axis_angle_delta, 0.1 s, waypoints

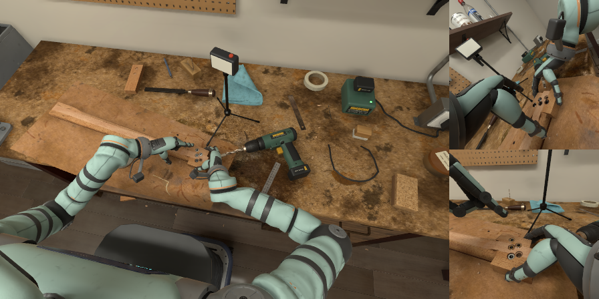R 423 -40 26, 16 69 -71, 97 -23 0, 67, tips 12 0 105, 17 79 106, 2 80 105. L 402 19 91, 16 -29 -94, -66 68 -32, 57, tips 13 8 104, 13 -85 105, 5 -36 62. Base. Camera 119 -211 750, 44 12 -89, 20 -98 -4

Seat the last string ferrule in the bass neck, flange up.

right position: 0.0 -0.1 0.1; rotation: 0.07 0.32 -0.94 0.5; gripper: 5.2; thumb: 0.2 2.7 -0.1; index: 0.1 -1.8 0.0; middle: 0.0 -1.0 -0.1
left position: -0.7 3.2 -0.5; rotation: 0.91 -0.37 -0.18 5.7; gripper: 3.6; thumb: 0.0 -1.5 0.1; index: 0.0 1.2 0.0; middle: 0.0 0.0 0.0
base: 0.0 0.1 0.0
